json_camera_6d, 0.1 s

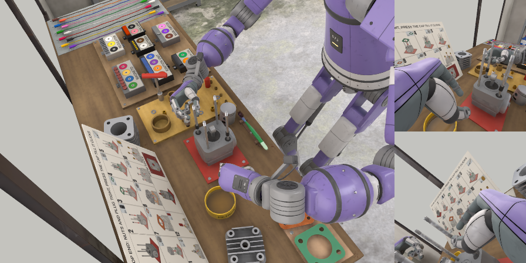R -17 -50 966, 41 73 -55, -91 35 -21, 5, tips 16 32 123, 16 60 124, 7 44 73, -10 40 65. L 100 97 836, 11 -5 99, 98 18 -10, 13, tips 15 -27 124, 15 -66 126, 6 -43 74, -10 -40 66. Base. Camera 891, -11 -59 -80
{"right": {"position": [-0.017, -0.050, 0.966], "rotation": [-0.043, -0.586, -0.809, -0.913, 0.352, -0.207], "gripper": 0.005, "thumb": [0.016, 0.032, 0.123], "index": [0.016, 0.060, 0.124], "middle": [0.007, 0.044, 0.073], "ring": [-0.010, 0.040, 0.065]}, "left": {"position": [0.100, 0.097, 0.836], "rotation": [0.179, -0.982, -0.065, 0.978, 0.185, -0.098], "gripper": 0.013, "thumb": [0.015, -0.027, 0.124], "index": [0.015, -0.066, 0.126], "middle": [0.006, -0.043, 0.074], "ring": [-0.010, -0.040, 0.066]}, "base": [0.000, 0.000, 0.000]}

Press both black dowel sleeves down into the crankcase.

{"right": {"position": [-0.014, -0.053, 0.973], "rotation": [-0.012, -0.581, -0.814, -0.912, 0.340, -0.230], "gripper": 0.013, "thumb": [0.015, 0.027, 0.125], "index": [0.015, 0.066, 0.126], "middle": [0.007, 0.045, 0.073], "ring": [-0.010, 0.040, 0.065]}, "left": {"position": [0.100, 0.097, 0.836], "rotation": [0.179, -0.982, -0.065, 0.978, 0.185, -0.098], "gripper": 0.013, "thumb": [0.015, -0.026, 0.124], "index": [0.015, -0.067, 0.126], "middle": [0.005, -0.043, 0.075], "ring": [-0.010, -0.040, 0.066]}, "base": [0.000, 0.000, 0.000]}
